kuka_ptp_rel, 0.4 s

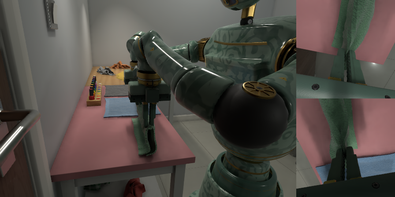R joints 93 29 -72 112 133 -132 41, 467 -94 897, 1 1 -100, 100 -2 1, 5. L joints 92 27 -72 110 133 -133 38, 473 90 895, 0 0 -100, -100 1 0, 7. Torso joints 205. Base. Camera 589 557 1132, -22 -92 -32, -97 23 2

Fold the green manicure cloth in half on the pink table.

R: PTP_REL {A1 -4.33, A2 0.84, A3 -0.43, A4 5.11, A5 -3.45, A6 0.74, A7 2.96}
R: GRIP(6.0)
L: PTP_REL {A1 -3.48, A2 1.34, A3 -1.27, A4 5.61, A5 -3.97, A6 2.13, A7 2.28}
L: GRIP(6.4)
